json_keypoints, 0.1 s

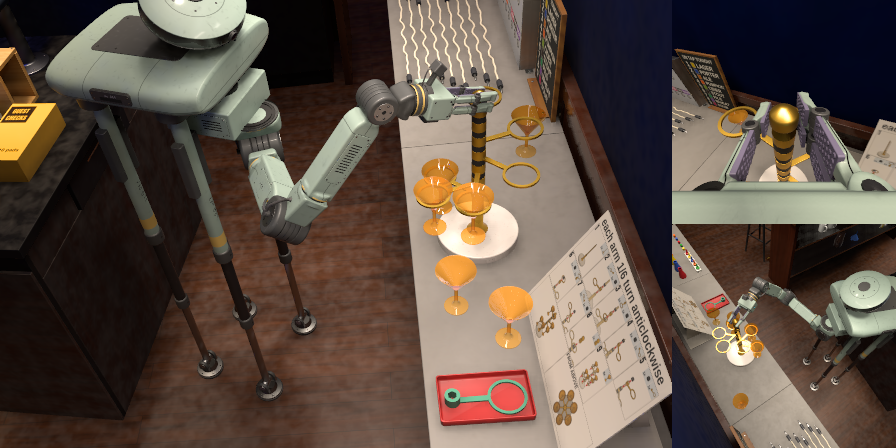R 815 -7 1278, 68 67 -31, 70 -71 0, 32. Base. Camera 1136 -1261 2209, -36 62 -70, 91 39 -12
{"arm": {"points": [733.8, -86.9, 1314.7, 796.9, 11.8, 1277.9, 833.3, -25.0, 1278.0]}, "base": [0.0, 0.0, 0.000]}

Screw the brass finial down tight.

{"arm": {"points": [723.8, -76.2, 1315.5, 808.8, 0.5, 1277.9, 820.8, -15.5, 1278.0]}}
